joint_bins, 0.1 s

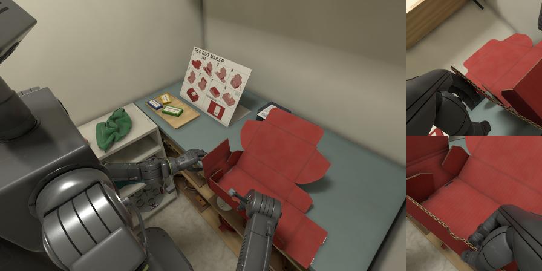R joints 0 51 -13 114 61 -66 22, 414 -245 825, -27 33 -90, 95 21 -21, 0, tips 13 26 103, 17 36 103, 5 37 102, -10 35 100, -23 40 92. L joints -2 12 -52 115 -53 -44 57, 425 -49 859, 65 -19 -74, -70 22 -67, 31, tips 13 -18 104, 18 -62 105, 4 -61 106, -10 -62 102, -23 -63 92. Torso joints 730. Base. Camera 124 -425 1488, 45 55 -70, 74 -67 -6

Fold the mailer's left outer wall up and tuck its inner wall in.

128 128 128 128 128 128 128 0 128 128 128 128 128 128 128 128 128 128 128 128 128 128 128 140 130 125 129 152 123 114 97 128 128 128 128 128 128 128 128 128 128 128 128 128 128 128 128 128 128 128
